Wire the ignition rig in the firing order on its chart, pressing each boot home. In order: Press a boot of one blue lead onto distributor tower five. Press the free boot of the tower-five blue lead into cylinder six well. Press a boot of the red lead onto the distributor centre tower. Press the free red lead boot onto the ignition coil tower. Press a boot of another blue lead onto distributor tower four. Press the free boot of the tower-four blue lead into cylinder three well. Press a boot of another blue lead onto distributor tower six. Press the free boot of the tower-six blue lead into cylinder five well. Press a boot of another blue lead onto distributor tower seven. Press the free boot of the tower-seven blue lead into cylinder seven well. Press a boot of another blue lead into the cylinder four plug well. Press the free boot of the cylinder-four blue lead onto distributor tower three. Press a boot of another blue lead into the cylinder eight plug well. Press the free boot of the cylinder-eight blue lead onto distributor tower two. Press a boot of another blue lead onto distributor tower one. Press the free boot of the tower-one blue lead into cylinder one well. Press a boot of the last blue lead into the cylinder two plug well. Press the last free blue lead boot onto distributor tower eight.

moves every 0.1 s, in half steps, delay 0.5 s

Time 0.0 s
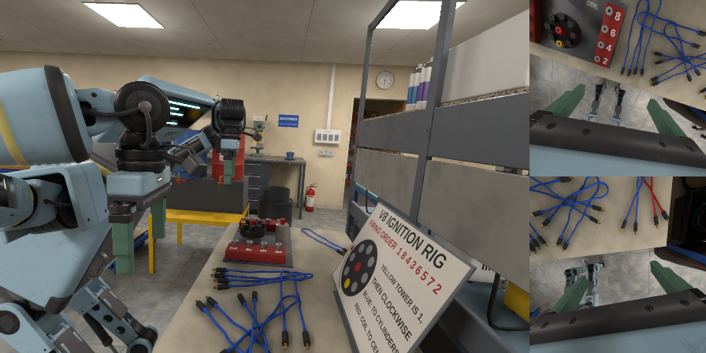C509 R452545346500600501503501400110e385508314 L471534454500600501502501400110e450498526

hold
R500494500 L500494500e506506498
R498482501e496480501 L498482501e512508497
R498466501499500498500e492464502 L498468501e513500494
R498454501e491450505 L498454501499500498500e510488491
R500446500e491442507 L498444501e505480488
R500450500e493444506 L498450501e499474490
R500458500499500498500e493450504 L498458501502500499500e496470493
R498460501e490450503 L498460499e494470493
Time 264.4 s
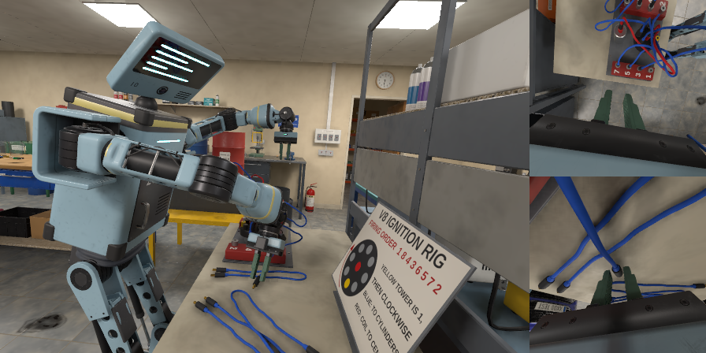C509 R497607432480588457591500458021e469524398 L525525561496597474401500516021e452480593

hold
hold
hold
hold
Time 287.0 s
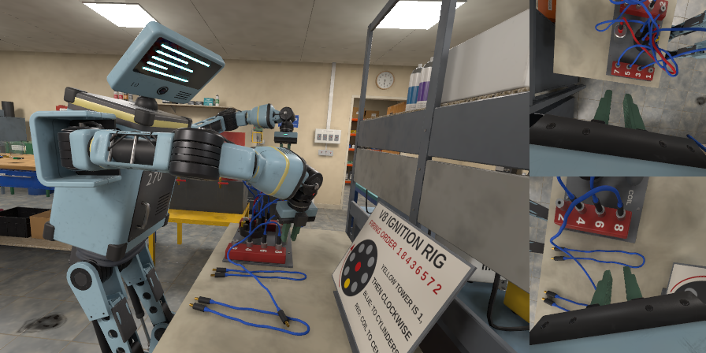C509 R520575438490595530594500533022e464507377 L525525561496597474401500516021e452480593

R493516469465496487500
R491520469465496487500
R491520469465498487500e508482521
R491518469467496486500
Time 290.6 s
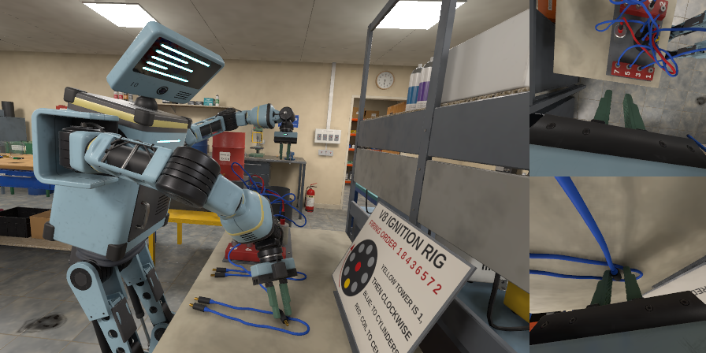C509 R514608395524583449590500543014e462518373 L525525561496597474401500516021e452480593

R499472502504502501500
R496442509509504504500
R492426517510506506500e493452483
R488424524512508505500e495452489
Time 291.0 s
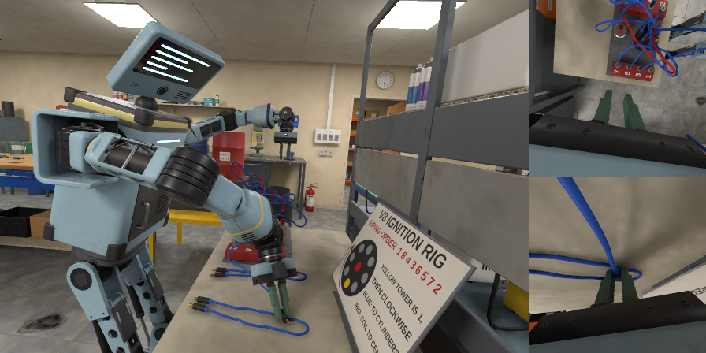C509 R514608395524583449590500543013e462518373 L525525561496597474401500516021e452480593

R485428529517514508500
R486434531523520508500
R486444531527524509500
R486448531529524508500
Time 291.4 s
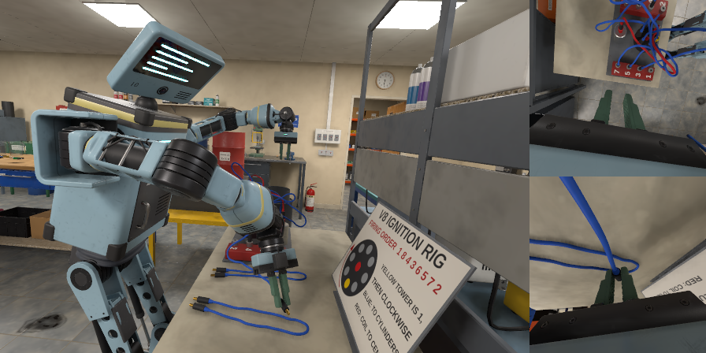C509 R514599397522585452591500541013e461514370 L525525560496597474401500516021e452480593

R485452529529524507500
R487452528528524505500
R487450528528524503500
R485450529528524503500e482482480
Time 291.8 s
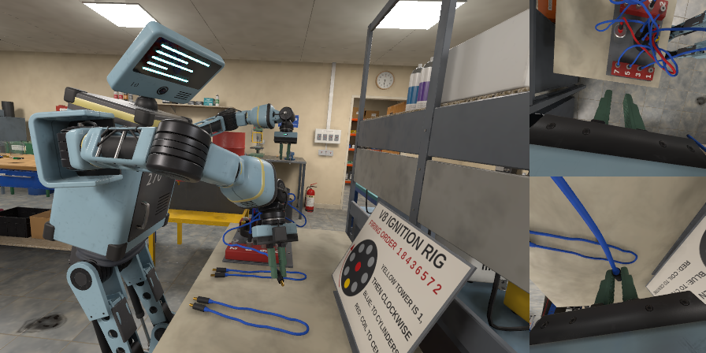C509 R510582404510593465596499527013e458505366 L525525561496597474401500516021e452480593

R485450529527524501500
R487450528529524500500
R487452528529524498500
R486452531528522496500
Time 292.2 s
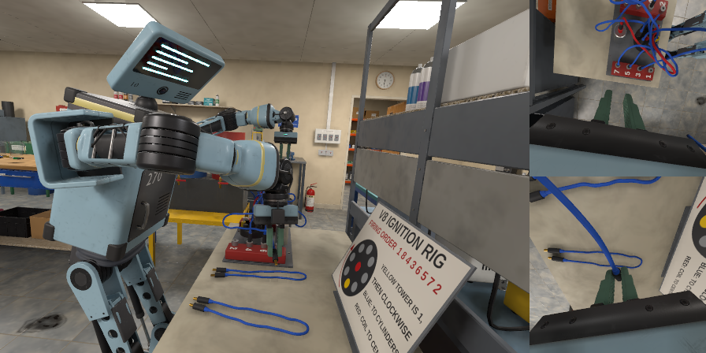C509 R507573409503598482599499511013e456503363 L525525561496597474401500516021e452480593

R485452537528522496500
R483452544528524494500
R478452564521520494500e495484497
R477456583515516496500e511476516
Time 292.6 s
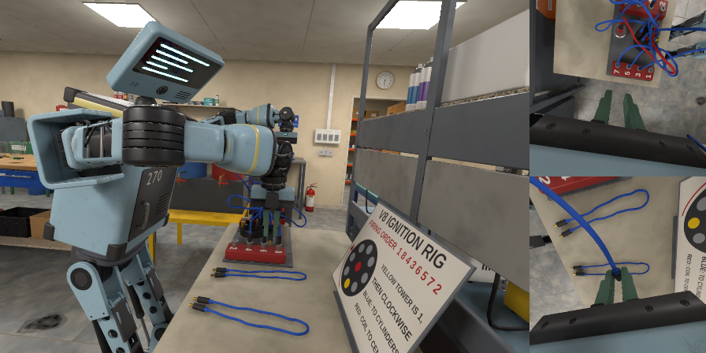C509 R504562416501600503600500492013e452500358 L525525561496597474401500516021e452480593

R479470591517520495500e516484520
R481484588521526492500e513494515
R481494582522528490500e513498515
R483494580522528488500
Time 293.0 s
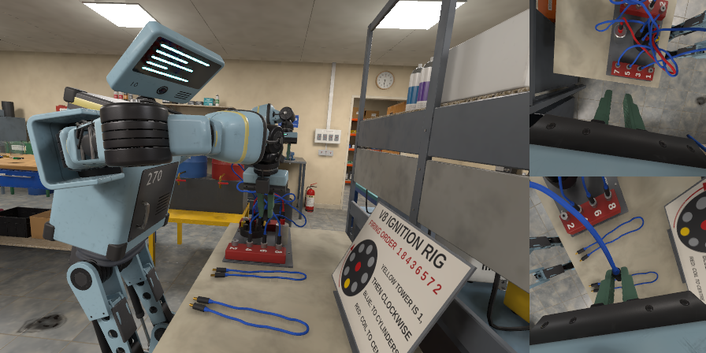C509 R500551425507597523597499475013e447499353 L525525560496597474401500516021e452480593

R483494581520528488500
R484494583520528488500
R484494585519528486500
R484496583519530484500
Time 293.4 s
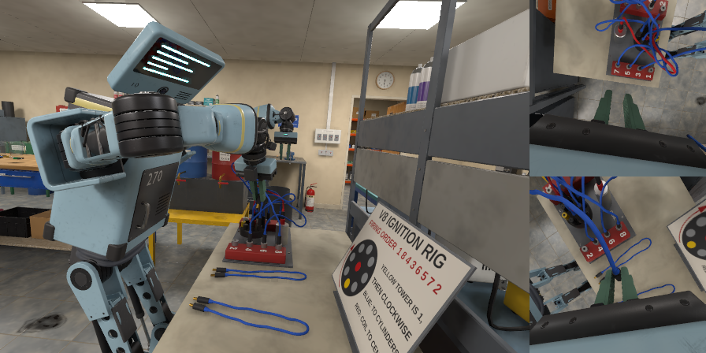C509 R495545444516593534591499458013e450495357 L525525561496597474401500516021e452480593

R482500586519530484500
R481506588517526485500e542504586
R478518593513520488500e544512598
R479530597508514492500e540524607
